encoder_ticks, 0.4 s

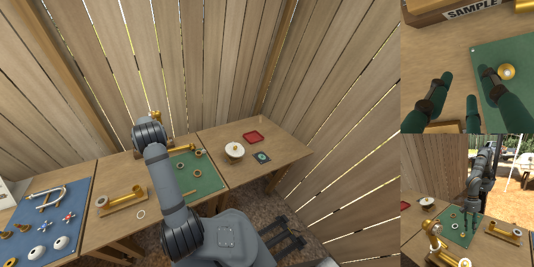R joints -63 60 43 86 -1 40 138, 639 196 130, 28 11 -95, 45 -89 3, 44. Torso joints 824. Base. Camera 17 134 810, 69 -31 -66, -41 -91 0
1336,2725,2537,3028,2042,2505,3621,44,824,0,0,2048

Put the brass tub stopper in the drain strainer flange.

1508,2563,2658,2868,1861,2757,3672,44,824,0,0,2048
